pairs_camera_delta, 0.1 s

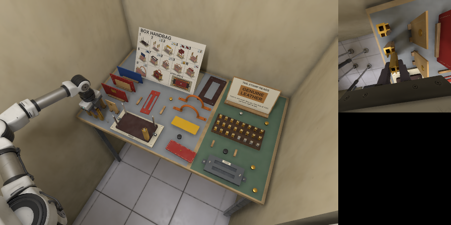R -388 -9 1120, 5 54 84, 45 -76 47, 22. Base. Camera 1007, -4 -54 -84

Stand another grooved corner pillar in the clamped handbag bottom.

position x=-2 y=-21 z=-33 rotation rx=+0.1 ry=+0.0 rz=+0.0 grip=-21
